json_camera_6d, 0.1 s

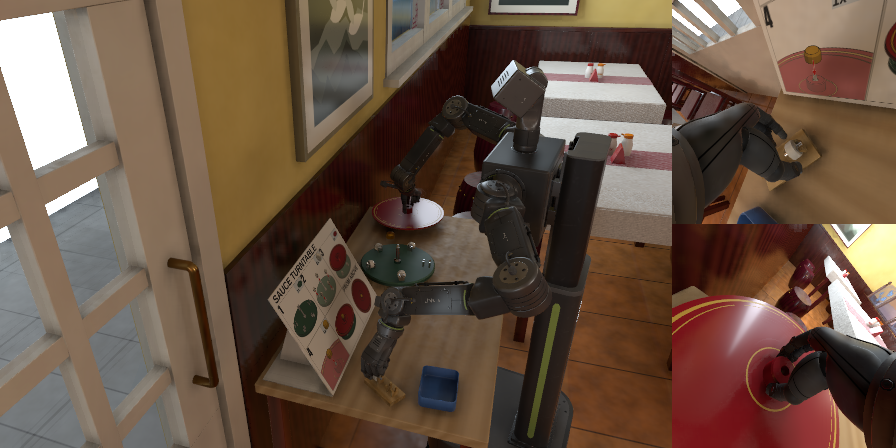R 279 -60 2071, 3 88 47, 46 -43 78, 31, tips 13 17 104, 21 60 105, 6 61 105, -9 36 47, -18 35 43. L 104 363 1318, 20 79 57, 77 -49 40, 23, tips 13 -14 104, 13 -64 105, 5 -37 62, -8 -34 55, -18 -33 50. Base. Camera 994, -3 -88 -47
{"right": {"position": [0.279, -0.060, 2.071], "rotation": [-0.888, -0.192, 0.419, 0.459, -0.432, 0.776], "gripper": 0.031, "thumb": [0.013, 0.017, 0.104], "index": [0.021, 0.060, 0.105], "middle": [0.006, 0.061, 0.105], "ring": [-0.009, 0.036, 0.047], "little": [-0.018, 0.035, 0.043]}, "left": {"position": [0.104, 0.363, 1.318], "rotation": [-0.602, -0.361, 0.713, 0.773, -0.489, 0.405], "gripper": 0.023, "thumb": [0.013, -0.014, 0.104], "index": [0.013, -0.064, 0.105], "middle": [0.005, -0.037, 0.062], "ring": [-0.008, -0.034, 0.055], "little": [-0.018, -0.033, 0.050]}, "base": [0.000, 0.000, 0.000]}

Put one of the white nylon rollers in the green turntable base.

{"right": {"position": [0.279, -0.061, 2.071], "rotation": [-0.888, -0.192, 0.419, 0.460, -0.431, 0.777], "gripper": 0.016, "thumb": [0.015, 0.039, 0.098], "index": [0.018, 0.049, 0.102], "middle": [0.004, 0.049, 0.101], "ring": [-0.009, 0.036, 0.047], "little": [-0.018, 0.035, 0.043]}, "left": {"position": [0.104, 0.376, 1.324], "rotation": [-0.601, -0.362, 0.713, 0.774, -0.487, 0.406], "gripper": 0.019, "thumb": [0.013, -0.018, 0.104], "index": [0.013, -0.061, 0.105], "middle": [0.005, -0.037, 0.062], "ring": [-0.008, -0.034, 0.055], "little": [-0.018, -0.033, 0.050]}, "base": [0.000, 0.000, 0.000]}
